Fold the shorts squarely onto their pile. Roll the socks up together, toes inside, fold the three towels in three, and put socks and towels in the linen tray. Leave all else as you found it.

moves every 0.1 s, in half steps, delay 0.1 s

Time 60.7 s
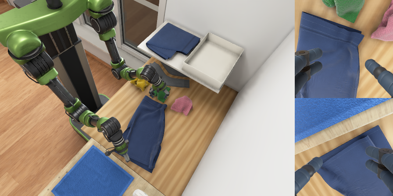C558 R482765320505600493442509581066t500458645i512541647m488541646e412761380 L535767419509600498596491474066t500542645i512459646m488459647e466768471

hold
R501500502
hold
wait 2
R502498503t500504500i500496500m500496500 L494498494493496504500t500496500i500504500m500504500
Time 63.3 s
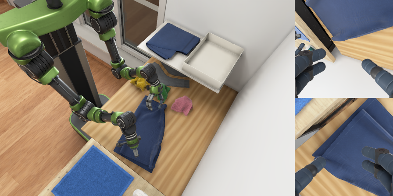C558 R496766329503600494463507593055t500464645i512535646m488535646e422756382 L528756390500562422578549539055t500536645i512465646m488464646e465768473

R519500512500510500500 L505476481473468525500
R519500512500508500500 L507476484473468525500
R519500512500508500500 L508476486474468527500
R517500513502508499500 L510476490474468527500
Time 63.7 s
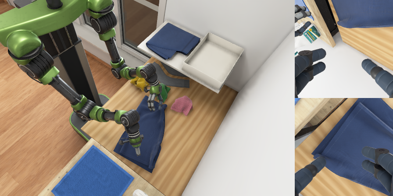C558 R500766331503600494468507594055t500464645i512535646m488535646e424755383 L529752387508549413562565543055t500536645i512465646m488464646e465768473

R516500512502510499500 L510478490474468527500
R516500512503510501500 L511480491475468526500
R517500513501510502500 L509480492476468527500
R517500513500508500500 L511482496476466527500
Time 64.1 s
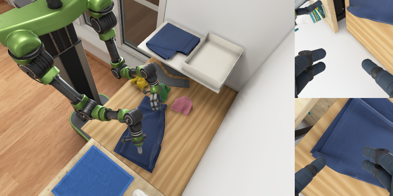C558 R503767333502600495473505596055t500464645i512535646m488535646e427753383 L532748385518538409543580542055t500536645i512465646m488464646e465768473

R519500512500508500500 L512482498477466529500
R517500513500508500500 L514484501477466529500
R517500513500510500500 L514486501477468529500
R517500513502510499500 L515488503479468528500
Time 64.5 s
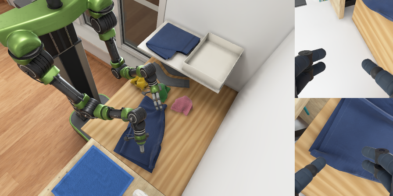C558 R506767335502600495478505597055t500464645i512535646m488535646e430751384 L534746385530530409521591537055t500536645i512465646m488464646e465769474

R519500512502510499500 L515490505480468530500
R518500511502508499500 L514492508480466530500
R516500512500508500500 L514494508480466530500
R516500512500510500500 L513498511481466531500
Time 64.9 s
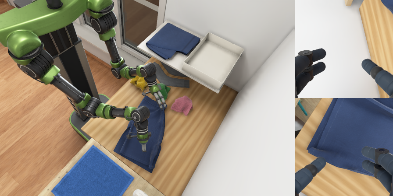C558 R509767337502600496483505598055t500464645i512535646m488535646e432749385 L538744386543525413498596527055t500536645i512465646m488464646e465769474

R517500513500510500500 L513498511483468530500
R519500512502510499500 L512500514483468530500
R517500513502508499500 L511500515483466530500
R516500512500508500500 L509504516484466532500
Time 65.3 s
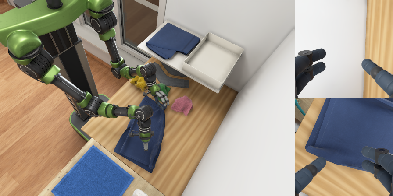C558 R512767339501600496489504599055t500464645i512535646m488535646e435747385 L540744388554526420477596515055t500536645i512465646m488464646e465769474

R517500513500508500500 L507506517484466532500
R519500512500510500500 L507508517485468534500
R519500512502510499500 L505510518487468533500
R517500513502510499500 L505512518487468533500
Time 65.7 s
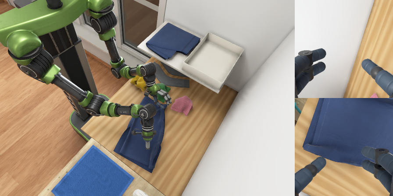C558 R516768341501600496494504600055t500464645i512535646m488535646e438745386 L542746391564530429457590500055t500536645i512465646m488464646e465769475

R516500512502508499500 L504514519487466533500
R516500512500508500500 L499516519488466535500
R516500512501510502500 L497516520488468535500
R519500512500510500500 L495518519489468534500
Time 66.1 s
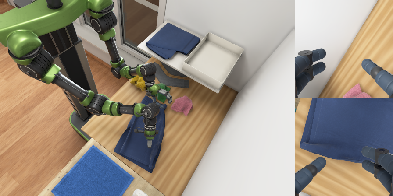C558 R519768343501600497499503600055t500464645i512535646m488535646e440743386 L543749394570538440442580483055t500536645i512465646m488464646e464769475

R519500512502510499500 L494518522490468535500
R517500513502508499500 L491520521490468535500
R516498512500508500500 L490520522490468535500
R516500512500510500500 L487520521492468534500
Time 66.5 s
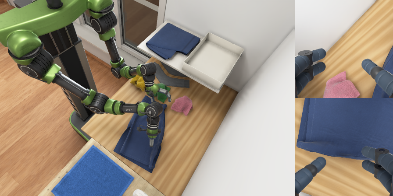C558 R522768345501600498505502600055t500464645i512535646m488535646e443740387 L542753398571550450432565467055t500536645i512465646m488464646e464769475

R516500512500510500500 L484520521493468536500
R519500512502510499500 L480522521493468536500
R519500512502508499500 L478522522496468537500
R517500513502508499500 L475522521496468537500
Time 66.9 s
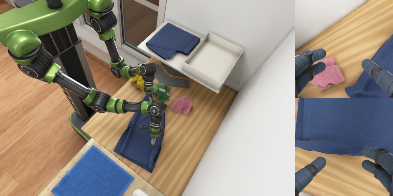C558 R525769347500600498510502599055t500464645i512535646m488535646e446736387 L539757402568562461427548451055t500536645i512465646m488464646e464769475

R517500513500508500500 L474522519496468537500
R517500513500510500500 L471520519496468537500
R516500512500510500500 L470520520496468537500
R518498511502510499500 L467520519497468536500
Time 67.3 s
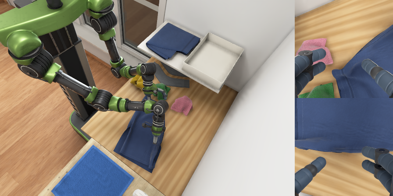C558 R529769349500600498516502599055t500464645i512535646m488535646e449733388 L535761405559575471429531436055t500536645i512465646m488464646e464769476

R516500512502510499500 L465520520498468538500
R517500513502510499500 L462518517498470538500
R517500513500508500500 L459516517499470539500
R517500513500508500500 L458514515501470538500
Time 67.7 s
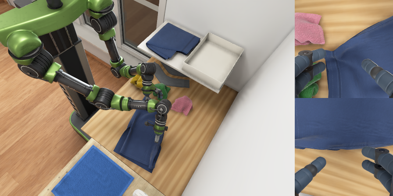C558 R532769351500600499521501598055t500464645i512535646m488535646e452729389 L529765408546587480437515424055t500536645i512465646m488464646e464769476

R516498512500510500500 L458512515501470538500
R516500512502510499500 L455510514501470538500
R518500511502510499500 L455510514501470538500
R515500510502508499500 L459506512502474531500
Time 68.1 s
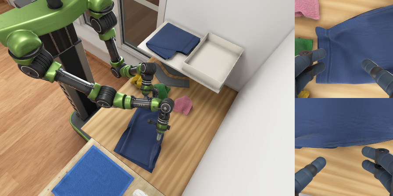C558 R535770353500600499527501596055t500464645i512535646m488535646e456724389 L521767411528595487449503414055t500536645i512465646m488464646e464769476

R509498508 L466504510502480524500
R503498505500504500500 L478502506502488515500
R499498503500502500500
hold
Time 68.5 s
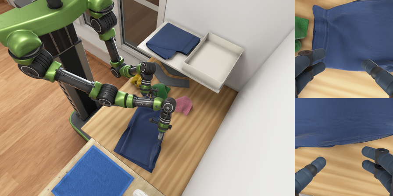C558 R537769354500600500529500596055t500464645i512535646m488535646e457720389 L517768412518598489457498410055t500536645i512465646m488464646e463769476

hold
hold
L497498499
hold
hold
L495498499
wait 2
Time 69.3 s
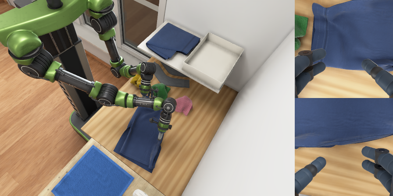C558 R537770354500600500529500596055t500464645i512535646m488535646e457720389 L517768412518598490458498409055t500536645i512465646m488464646e463769476

hold
L498500501
R496508500e501506497 L498508501e503510498
R496524500e501522497 L498524501e503526498
R496544500e501538497 L497544499e502542499
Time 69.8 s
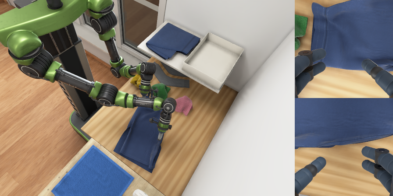C558 R537771354500600500529500596055t500464645i512535646m488535646e457722389 L516770412518598490458498409055t500536645i512465646m488464646e463771476

R497556499e502546499 L497558499e498552501
R497562499e502550499 L497562499e498556504
R497558499e502550499 L498558501e498556501
R496550500e502550499 L498550501e503554498
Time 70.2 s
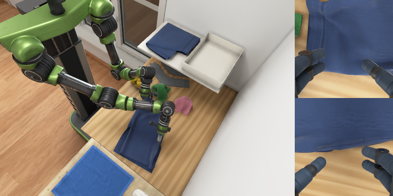C558 R537781354500600500529500596055t500464645i512535646m488535646e457731389 L517780412518598490458498409055t500536645i512465646m488464646e463780477

R496536500e503544498 L498536501e508548493
hold
L497506499
hold
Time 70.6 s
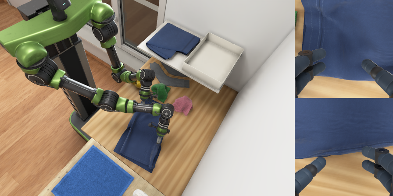C558 R537786354500600500529500596055t500464645i512535646m488535646e457737389 L517784412518598490458498409055t500536645i512465646m488464646e464786476

hold
R496506500
R494514501
R492526502
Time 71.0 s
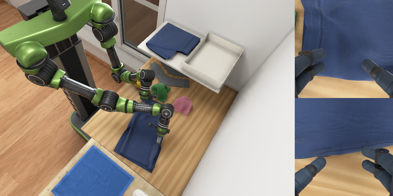C558 R536787354500600500529500596055t500464645i512535646m488535646e457737389 L517784412518598490458498409055t500536645i512465646m488464646e463786476

R490534503
R489538504
R489540504
R490542503
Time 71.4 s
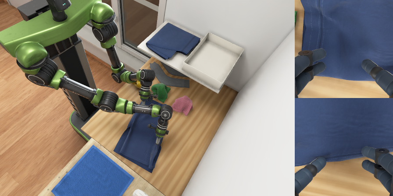C558 R535793355500600500529500596055t500464645i512535646m488535646e456740390 L517785412518598490458498409055t500536645i512465646m488464646e463786476

R492542502
R494542501
R496540500
R496534500
